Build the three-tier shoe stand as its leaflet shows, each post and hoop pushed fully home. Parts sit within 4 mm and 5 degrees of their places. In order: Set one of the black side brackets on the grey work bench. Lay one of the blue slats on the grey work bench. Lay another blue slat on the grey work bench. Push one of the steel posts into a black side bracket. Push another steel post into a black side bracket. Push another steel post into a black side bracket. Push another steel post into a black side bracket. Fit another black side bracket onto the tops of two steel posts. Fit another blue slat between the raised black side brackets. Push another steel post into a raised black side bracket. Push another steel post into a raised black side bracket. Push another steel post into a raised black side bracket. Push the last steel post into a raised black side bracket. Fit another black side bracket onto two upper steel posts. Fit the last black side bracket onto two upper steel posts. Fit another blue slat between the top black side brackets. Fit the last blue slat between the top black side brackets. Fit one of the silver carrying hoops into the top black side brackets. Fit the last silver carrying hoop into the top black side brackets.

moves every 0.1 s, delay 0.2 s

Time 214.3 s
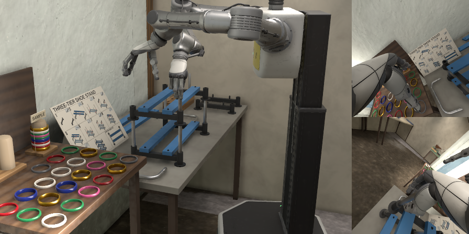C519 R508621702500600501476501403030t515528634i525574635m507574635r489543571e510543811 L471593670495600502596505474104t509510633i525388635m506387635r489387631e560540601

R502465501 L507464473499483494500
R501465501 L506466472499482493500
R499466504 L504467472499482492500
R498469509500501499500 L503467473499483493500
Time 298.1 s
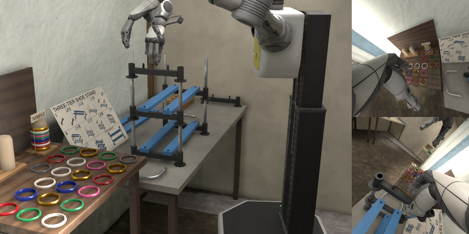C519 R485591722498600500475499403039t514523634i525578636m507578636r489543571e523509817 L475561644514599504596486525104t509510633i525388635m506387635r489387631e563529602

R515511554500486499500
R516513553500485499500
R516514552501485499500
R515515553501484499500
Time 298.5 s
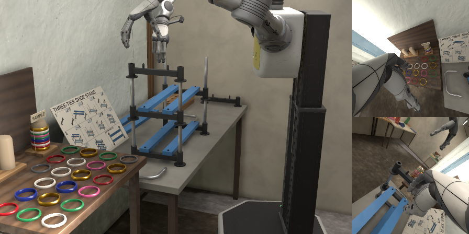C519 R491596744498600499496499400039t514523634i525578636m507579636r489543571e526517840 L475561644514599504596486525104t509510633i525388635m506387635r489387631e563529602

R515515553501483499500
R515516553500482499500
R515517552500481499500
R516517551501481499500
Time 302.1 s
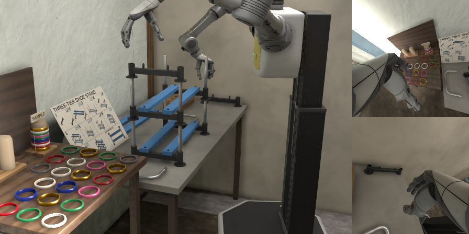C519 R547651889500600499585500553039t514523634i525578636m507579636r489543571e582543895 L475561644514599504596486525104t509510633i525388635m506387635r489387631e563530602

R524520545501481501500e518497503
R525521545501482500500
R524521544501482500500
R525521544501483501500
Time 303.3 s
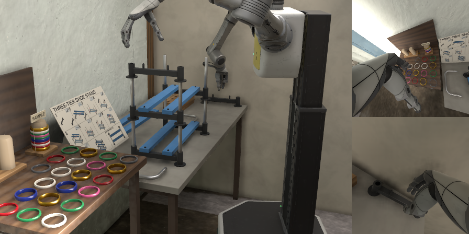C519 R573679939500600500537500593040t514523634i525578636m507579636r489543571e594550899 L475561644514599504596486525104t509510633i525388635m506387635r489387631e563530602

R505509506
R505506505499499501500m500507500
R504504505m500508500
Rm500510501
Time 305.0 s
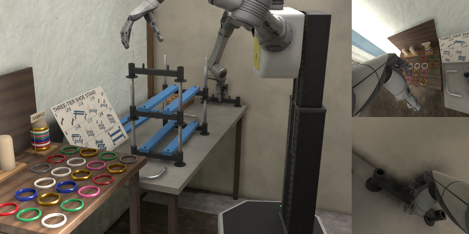C519 R574697942501600502533498594026t515528634i525574636m507564634r489543571e584567897 L475561644514599504596486525104t509510633i525388635m506387635r489387631e563529602

Ri500495500
Ri500494500
Rt500501500i500494500
Ri500494500
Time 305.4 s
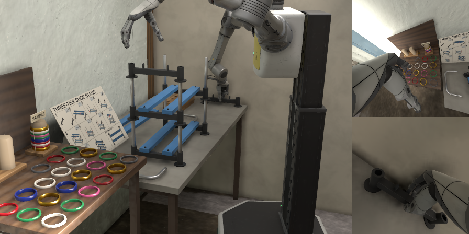C519 R575697942500600501533499594024t515526634i525569636m507562634r489543571e584567898 L475561643514599504596486525104t509510633i525388635m506387635r489387631e563530602

Ri500494500
Ri500494500
Rt501505499i500499499m500503501
Rt501514497i499496498m500499500r500500499
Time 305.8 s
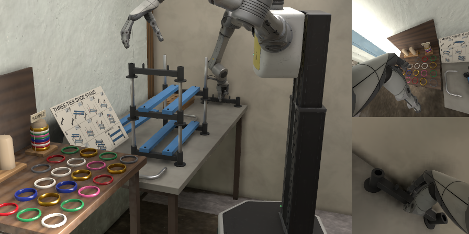C519 R575698942500600501533499594020t514526635i526562636m507562634r489543571e584567898 L475561644514599504596486525104t509510633i525388635m506387635r489387631e563530602

Rt502523494i498492496m500495498r500500497
R504500503t503528492i498488496m499493497
R504495502t503527492r500500497
R504489502t503527491i497488495m499492496r500500497
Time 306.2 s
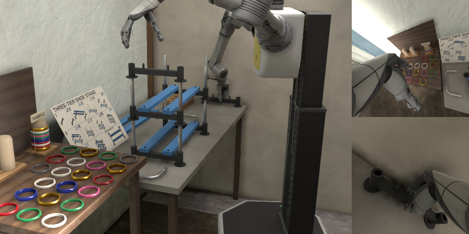C519 R575698942500600500533500594017t515528634i526561635m507561634r489543569e585566898 L475561644514599504596486525104t509510633i525388635m506387635r489387631e563530602

R504484502t503527492r500500497
R503483502t503527491r500500497
R503488502t503527492r500501497
Rt503528491r500501497
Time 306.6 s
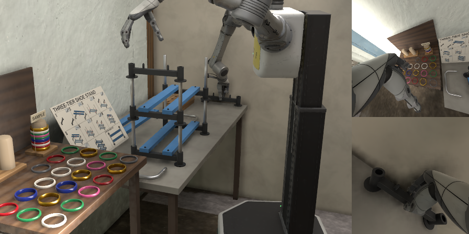C519 R575694942500600499533501594017t515528635i525561635m506560634r489543566e587562898 L475561644514599503596486525104t509510633i525388635m506387635r489387631e563530602

Rt503528492r500501497
Rt502528491i499488496r500501498
R502496502t502528491
R501486500500503501500t502527492r500502499
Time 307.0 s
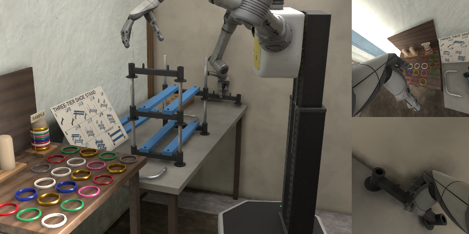C519 R575692942500600499533501594017t515528635i525561635m506560634r489545561e588561898 L475561644514599504596486525104t509510633i525388635m506387635r489387631e563530602

R499474497500507501500t502527491
R495463489500511500500t502527491
R491458480499514500500t502527491m499491495
R488457474499517500500t502526492m499490495
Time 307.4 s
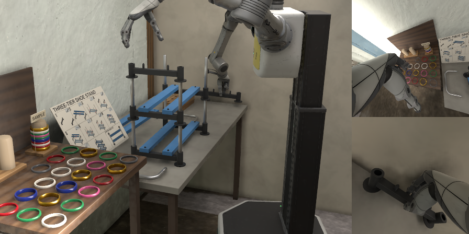C519 R575685942499600499540501592017t515529634i527561636m507562634r489547560e592553899 L475561645514599503596486525104t509510633i525388635m506387635r489387631e563530602

R486460472499518500500t502526492
R486464471499519500500t502526492
R486467471499519500500t502526492
R486470472499519500500t502526492
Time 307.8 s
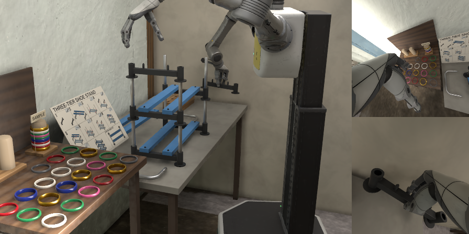C519 R569666929499600499564501577017t515529634i527561636m506562634r489547560e599544898 L475561644514599504596486525104t509510633i525388635m506387635r489387631e563530602

R486472472499519500500t502526492
R486473473499519500500t502526492
R487474473500519500500t502526492
R487476474500520500500t502526492
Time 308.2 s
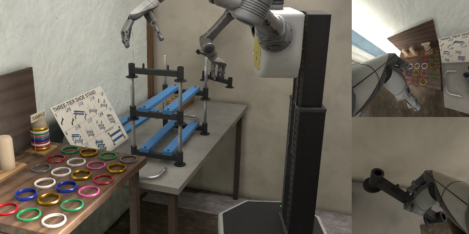C519 R564656919498600500580502559017t515529634i527561636m506562634r489547560e600540897 L475561644514599503596486525104t509510633i525388635m506387635r489387631e563530602

R487477474499520500500t502526492
R488477474499519499500t502526492
R488478475499519500500t502526492
R488478475499519500500t502526492
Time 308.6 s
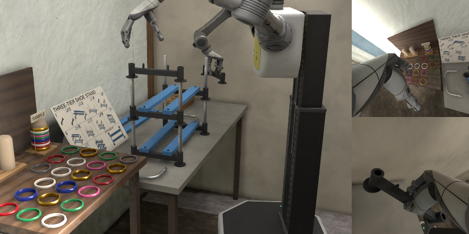C519 R558645907499600500595501531017t515529634i527561636m506562634r489547560e599539897 L475561644514599503596486525104t509510633i525388635m506387635r489387631e563530602

R489479475499519500500t502526492
R489479475499519500500t502526492i496487495
R488479475499519500500t502526492
R488480475499519500500t502526492
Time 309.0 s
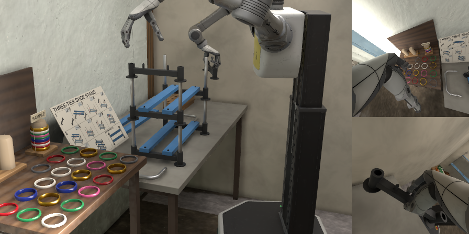C519 R553636897498600500600502504017t515529634i526561636m506562634r489547560e597538897 L475561644514599504596486525104t509510633i525388635m506387635r489387631e563530602

R489480475499519500500t501525492
R489480474499520500500t501525492e493495498
R489480474499520500500t501525492e495494498
R489480475499519501500t501525492e497498499
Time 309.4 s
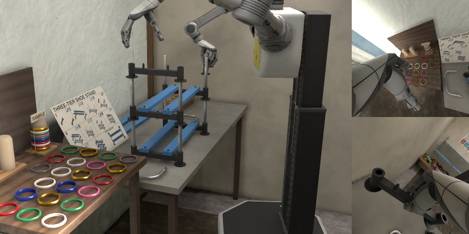C519 R549629888499600500598501479017t515529634i525562636m506562634r489547560e596537896 L475561644514599503596486525104t509510633i525388635m506387635r489387631e563530602

R490482477499518500500t501525492
R494488485499511500500t501525492m500489494
Rt501525492
R500499498500501501500t501525492
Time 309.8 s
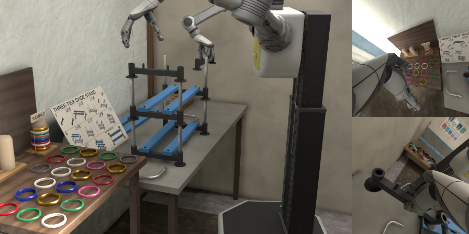C519 R544621879499600500589501455017t515529634i525562636m506562634r489547560e596536896 L475561644514599504596486525104t509510633i525388635m506387635r489387631e563530602

Rt500525492m499490495
Rt500525492
Rt500525492
Rt500525492
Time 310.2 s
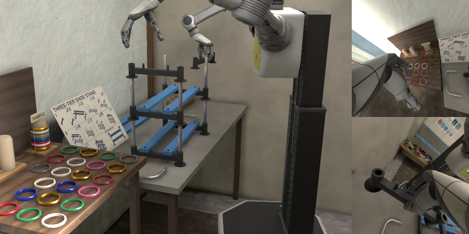C519 R544621878498600500588502453017t515529634i525562636m506561634r489547560e596536896 L475561644514599504596486525104t509510633i525388635m506387635r489387631e563530602

R501499499t500525492
R501499498t500525492
Rt500525492
Rt500525492
Rt500525492
Rt499525492
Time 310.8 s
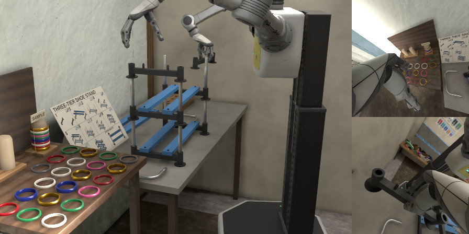C519 R544621877498600500588502453017t515529634i525562636m506561634r489547560e596536896 L475561644514599504596486525104t509510633i525388635m506387635r489387631e563530602

R498495494500504500500t499525492
R494488484500512500500t499525492
R491482477500517500500t499525492
R490481475499519500500t499525492
R490481474499519500500t499525492
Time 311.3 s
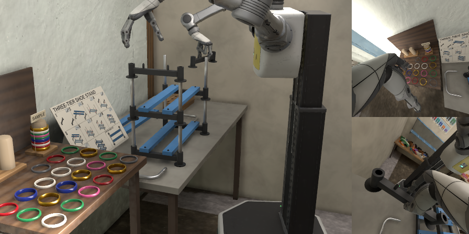C519 R541616871498600501579502438017t515529634i525562636m506561634r489547560e596536896 L475561644514599504596486525104t509510633i525388635m506387635r489387631e563530602

R490481473499519501500t499525492
R489481473499519501500t499525492
R489481473499519501500t498525492
R489480472499519500500t498525492
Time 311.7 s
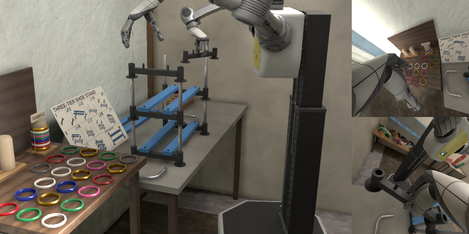C519 R536609861498600501561502421017t515529634i525562636m506561634r489547560e597535896 L475561644514599504596486525104t509510633i525388635m506387635r489387631e563530602

R490480471499520500500t498525492
R489481470499519501500t498525492
R488481469499519501500t498525492
R488480468499519501500t498525492
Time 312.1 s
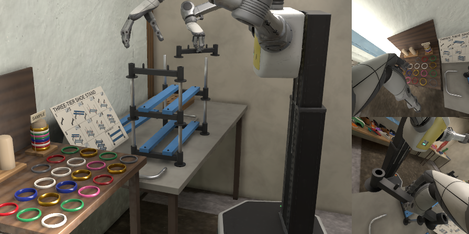C519 R531602849498600501537502407017t515529634i525562636m506561634r489547560e598533896 L475561644514599504596486525104t509510633i525388635m506387635r489387631e563530602

R488479467499519501500t498525492
R487479465499519501500t498525492
R486480463499519501500t497525492
R484481460499519501500t497525492e484492496
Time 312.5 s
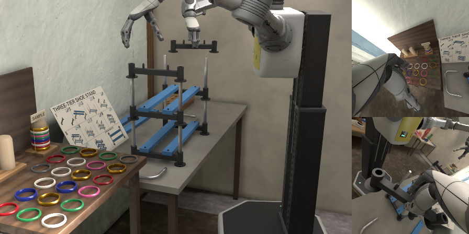C519 R525592832498600502506502400017t515529634i525562636m506561634r489547560e596532895 L475561644514599504596486525104t509510633i525388635m506387635r489387631e563530602

R483483457499519501500t497525492
R484488458499517502500t497525492
R487497463499513502500t497525492
R490504473499510501500t497525492
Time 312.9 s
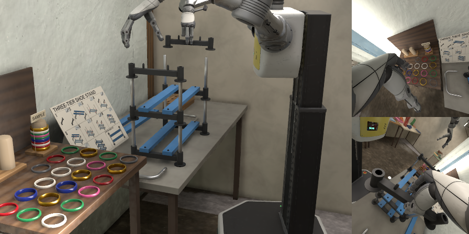C519 R518587817498600502483502401017t515529634i525562636m506561634r489547560e588529893 L475561644514599504596486525104t509510633i525388635m506387635r489387631e563529602

R495510485499507501500t497525492
R499511494499504501500t497525492
R501507499t496525492
R501502500t496525492
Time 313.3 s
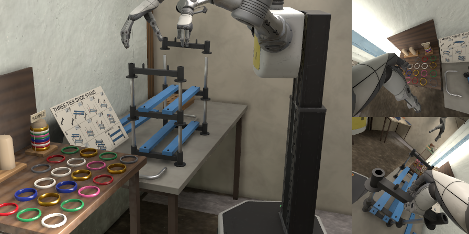C519 R515591809498600502473501404017t515529634i525562636m506561634r489547560e582529892 L475561644514599504596486525104t509510633i525388635m506387635r489387631e563529602

Rt496525492i499487495m500489494
Rt496525492
Rt496525492
R501499500500501500500t496525492i497488495
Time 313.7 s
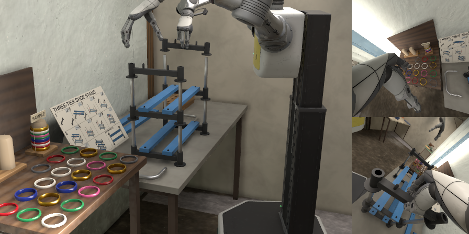C519 R515591809498600501472501404017t515529634i526561636m507562634r489547560e582529892 L475561644514599504596486525104t509510633i525388635m506387635r489387631e563529602

Rt496525492
Rt496525492m498490495
R501501500500501500500t496525492
R501504501499502499500t496525492
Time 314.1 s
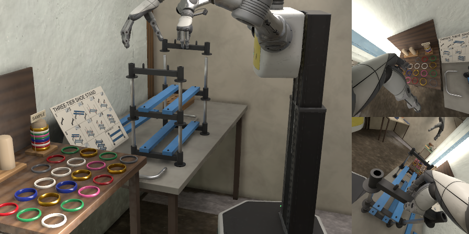C519 R515592809498600501472501404017t515529634i526561636m507562634r489547560e582529892 L475561644514599504596486525104t509510633i525388635m506387635r489387631e563529602

R501506502498503499500t496525492m500489494
R500506502498503499500t496525492
R501504501499503500500t496525492
R501502500t496525492
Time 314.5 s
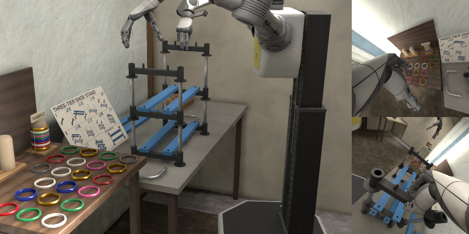C519 R515594809499600499468499405017t515529634i526561636m507561634r489547560e582530892 L475561644514599504596486525104t509510633i525388635m506387635r489387631e563529602

Rt496525492
Rt496525492
R501499500t496525492
Rt496525492
Rt496525492
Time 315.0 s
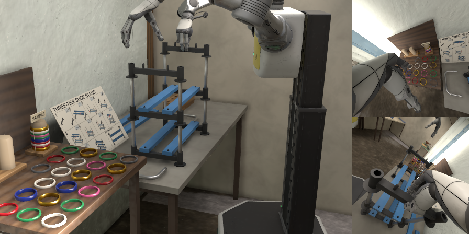C519 R515595809499600499466499406017t515529634i526561636m508561634r489547560e582530892 L475561644514599504596486525104t509510633i525388635m506387635r489387631e563529602

Rt496525492
Rt496525492
R502499501t496525492
Rt496525492
Rt496525492
R501499500t496525492
R501499500500500499500t496525492
Rt496525492
R501499500t496525492
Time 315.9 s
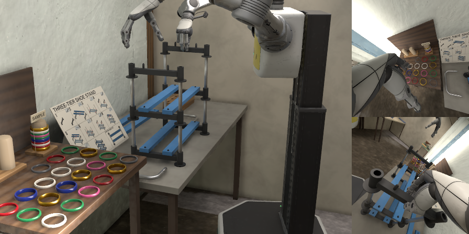C519 R515595810499600499466499406017t515529634i526561636m508561634r489547560e582530892 L475561644514599504596486525104t509510633i525388635m506387635r489387631e563529602

R500499499500499500500t496525492
Rt496525492
Rt496525492
Rt496525492
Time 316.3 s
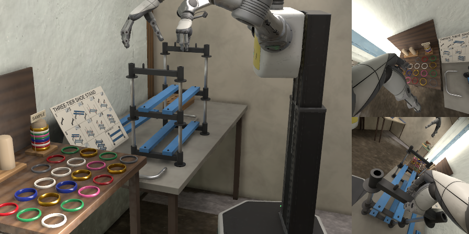C519 R515595809500600499467499406017t515529634i526561636m508562634r489547560e581530892 L475561644514599504596486525104t509510633i525388635m506387635r489387631e563529602

Rt496525492
R501499500500500499500t496525492
Rt496525492
R501499500t497525492
Rt497525492
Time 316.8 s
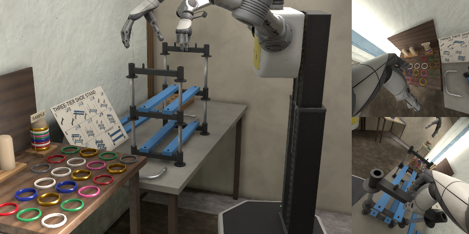C519 R514595809501600499467499405017t515529634i526561636m508561634r489547560e581530892 L475561644514599504596486525104t509510633i525388635m506387635r489387631e563529602

R502500500500500501500t497525492
R502502501501499502500t497525492
R502502501t497525492
R501502500t497525492
R501503500t497525492
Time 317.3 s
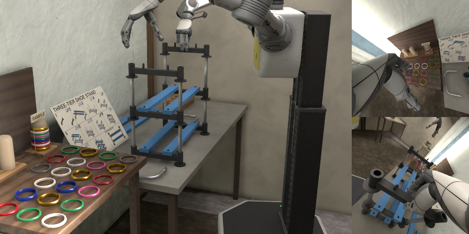C519 R515596809499600500468500405017t515529634i526561636m508562634r489547560e581531892 L475561644514599504596486525104t509510633i525388635m506387635r489387631e563529602

R501503500t497525492
Rt497525492
Rt497525492
Rt497525492
